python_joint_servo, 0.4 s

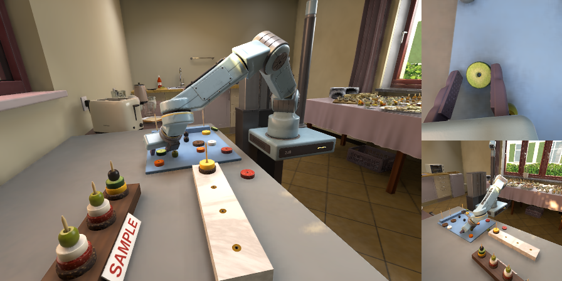R joints 40 59 -38 77 -30 67 -95, 242 -579 28, -64 -21 -74, -32 95 0, 42. Torso joints 483. Camera 903 -577 269, -92 22 -32, 24 97 -4
arm.servo_j([0.701, 1.024, -0.672, 1.351, -0.517, 1.171, -1.650])
arm.gripper.move(0.042)
torso.move(0.483)

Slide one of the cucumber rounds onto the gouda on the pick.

arm.servo_j([0.700, 1.023, -0.672, 1.352, -0.518, 1.171, -1.650])
arm.gripper.move(0.029)
